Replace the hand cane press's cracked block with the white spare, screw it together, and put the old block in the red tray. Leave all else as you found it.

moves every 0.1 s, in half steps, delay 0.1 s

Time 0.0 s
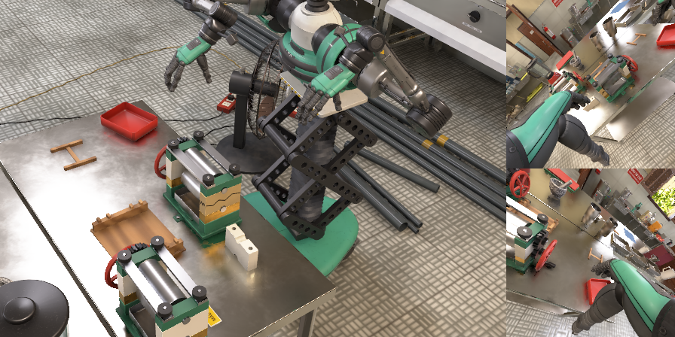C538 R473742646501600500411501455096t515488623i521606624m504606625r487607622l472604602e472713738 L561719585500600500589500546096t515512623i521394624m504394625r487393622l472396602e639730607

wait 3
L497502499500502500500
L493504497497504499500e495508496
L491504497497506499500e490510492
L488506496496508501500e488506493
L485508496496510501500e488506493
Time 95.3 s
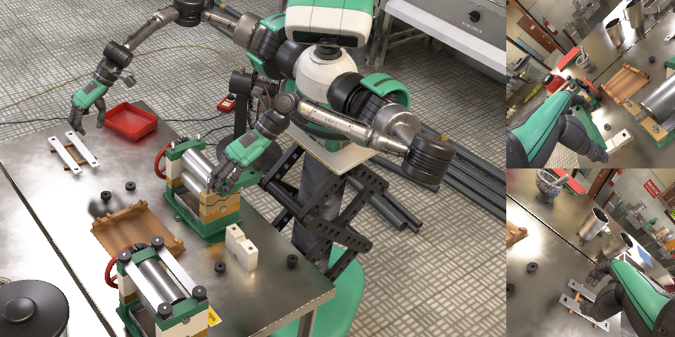C538 R410758612499600501421500439036t515521624i523572625m506572625r490540566l478539559e467705703 L512740534500600501589500546092t514509624i520417627m504388623r488389620l472405607e617706519

R582418472499496498500e509470503 L525592443
R590428469499494498500 L525596450499498498500
R596438468501494497500 L523594451t497474503r501508502
R603458468502494499500 L523596451
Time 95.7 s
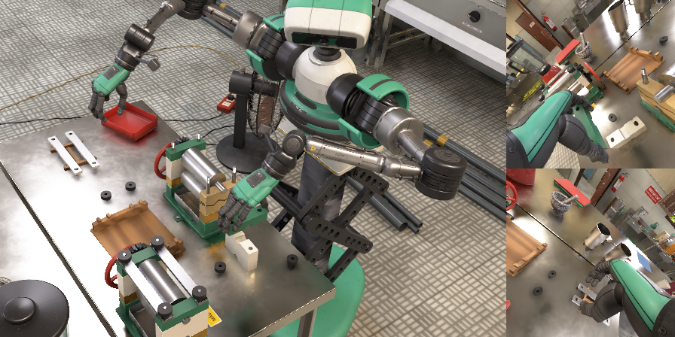C538 R427743605500600500423500437036t515521624i523572625m506572625r490540566l478539559e469700703 L516758522501600501588499547092t514509624i520417627m504388623r488389620l472405607e624714520

R607476465 L523596451
R610492463499496498500e503474479 L523596451
R612498462499494498500e503470472 L521592452e512516504
R613500464e501470466 L517584465e504510502
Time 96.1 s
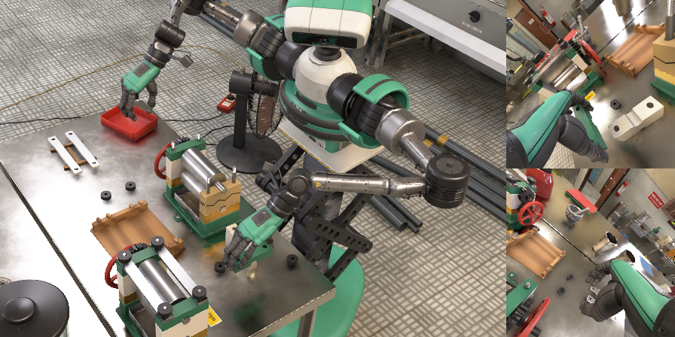C538 R449738598500600500425500434036t515521624i523572625m506572625r490540566l479539559e469695699 L520779512501600501588499547092t514509624i520417627m504388623r488389620l472405607e628719521

R611500465501496497500e501468458 L510570479
R605506467501496497500 L504554492
R593512470 L502538499
R562522481500496500500 L500518500498500501500
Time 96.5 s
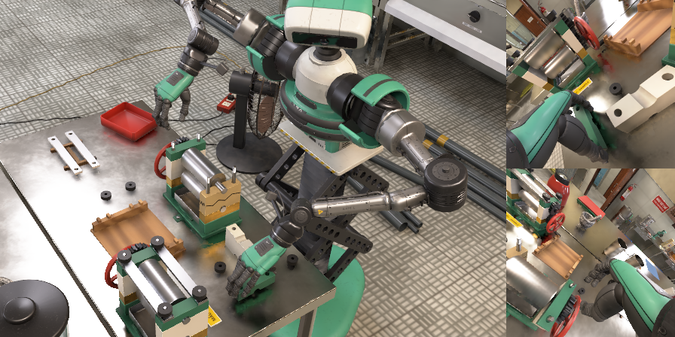C538 R471739591500600501426501432036t515521624i523572625m506572625r490540566l479539559e469689690 L522792508500600501588499547092t514509624i520417627m504388623r488389620l472405607e627721520

R531532492 Lt498475503m501525502r500509503
R509526499 L501504502
hold
R499500498 Lt498475504r501510503
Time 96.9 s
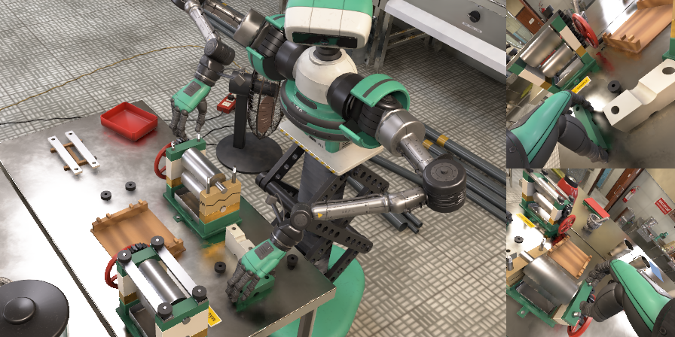C538 R477744589500600501427500431036t515521624i523572625m506572625r490541566l479539559e469689687 L522793508499600500588500547091t514509624i520418627m503388624r487390620l472405607e627721520

hold
hold
hold
Rt500498500i500503500m500501500
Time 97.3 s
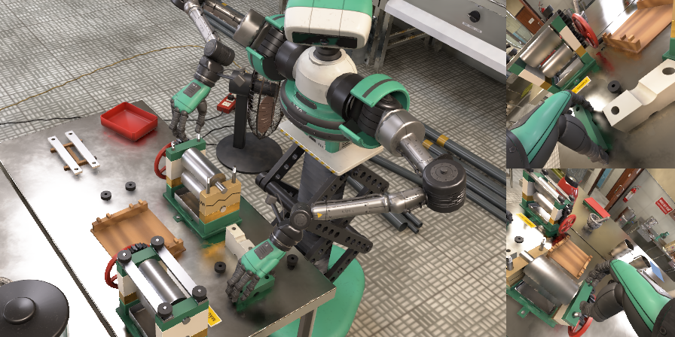C538 R477744589500600501427500431036t515521624i523572625m506572625r490540566l479539559e469689687 L522793508500600501588500547093t514511623i520418627m503389624r487390620l472405607e626721520

Rt500485501i501518499m500510500r500499505l500500501
Rt500466498i499534495m500528498r498509529l501498514
Rt500453488i498548485m499544490r496543547l497520540
R500500500t500459481i497534486m498541486r497581533l492562539
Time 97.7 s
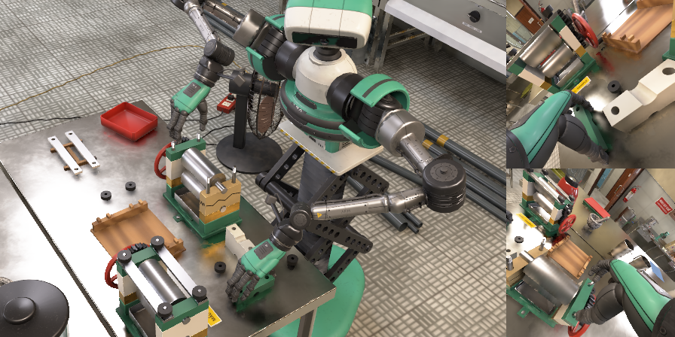C538 R477744589500600501427500431096t515488622i523608620m506601623r488551599l479539580e469689687 L522793508500600501588500547093t514511623i520418627m503388624r487390620l472405607e626721520

Rt499476484i498522487m498530485r498579506l489584507
Rt500491491r501547490l494560486
Rr501517492l500523484
Rl500508491
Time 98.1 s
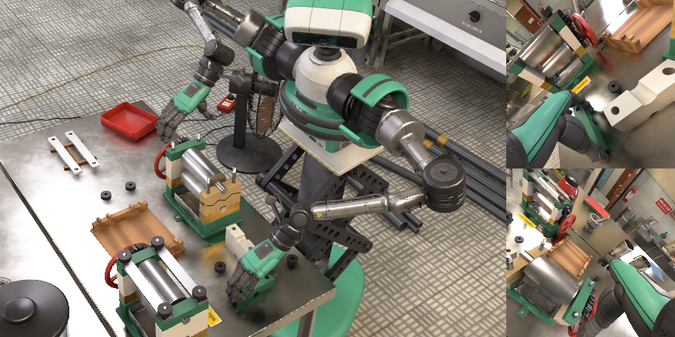C538 R477744589500600501427500431096t515464606i521630607m504630608r487630605l470620589e469689687 L522793508500600501588500547093t514511623i520418627m503388624r487390620l472405607e626721520

R500510500t500505505i500493505m500494505r500494505l502495505 Lt499487503m501512502r501505501
R500528500t500511509i500488510m500488510r500487510 Lt501500500m500500501r500500501
R500548500t500511509i500488510m500488510r500487510l502495505e494510494 Lt500501499i500499500m500499499r500499500l500499500
R500562500t501509507i500495504m500495504r500495504l501496503e493512493 Lt500501499i500498500m500499498r500499499l500498499
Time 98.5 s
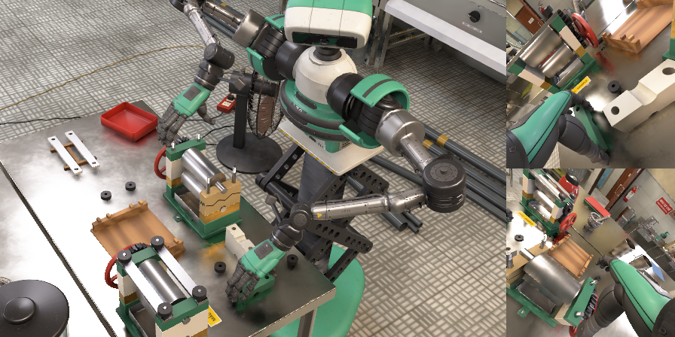C538 R477749589500600501427500431096t515473614i521620616m504620617r487619614l472616594e468690686 L522793508499600500588500547095t515513623i520418627m503387624r487389620l472405607e626721520

R500560500t500504503i500498501r500497502 Lt499502499i500497501m500498498r500498498l500497499
R500548500t500499499i500495502m500498501 Lt500503499i500496501m500497499r500497498l500496498
R499528498t500494496i500497502m500497502 L500496500t500508496i501480498m500493496r500492495l499490494
R499512498t500499499i500499501m500497502 L500482500t499508495i501465489m501495495l500486491
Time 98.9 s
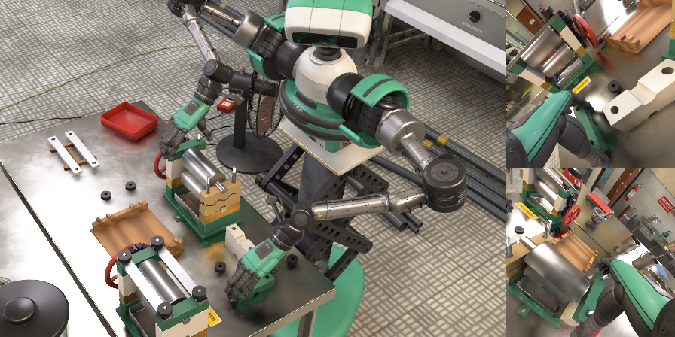C538 R477759589500600501427500431096t515475616i521615619m504617619r487617616l473611598e466693685 L522793508499600500588500547096t514517621i520410628m503383621r487385617l472400604e627721521

Rt500505503m500499500 L500468500t500505497i501470488m501499498r500498498
Rt500513505i500494502m500497501 L501464502t501501499i500486493m500503501r501502501l500493495
Rt500501500i501500500m500499500 L501472502t502500500i500497497m500503502
R501500502t500498499i500502499m500501500 Li500499498
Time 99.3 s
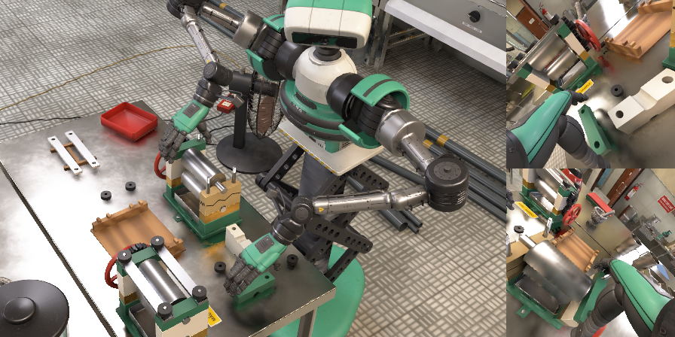C538 R477759589500600501427500431096t515482619i521612620m504615620r487617616l473611598e466693685 L522787508500600500588500547096t515521618i521386621m504383619r488383616l472388596e628720521

Ri500503499m500501500 L500496500t500501500i501498498
Li501497497
Li500497497
Rt500505503i500495503m500495503r500495503l499491506 Li500497497
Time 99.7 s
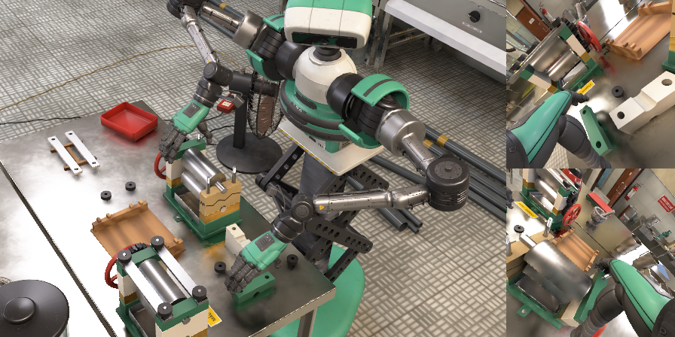C538 R477759589500600501427500431096t515478618i521615619m504616620r487617616l473611598e466694685 L522787508500600500588500547096t515522618i521388622m504384620r488384616l472387596e628720521

Rt500511506i500489506m500489506r500489506 Li500496497
Ri500488506m500488505r500488505 Li500496497
Rt500512504i500487504m500500499r500489503l500496502 Li500496497
Rt500508502i500499500m500498500r500502500l500502499 Li500496497
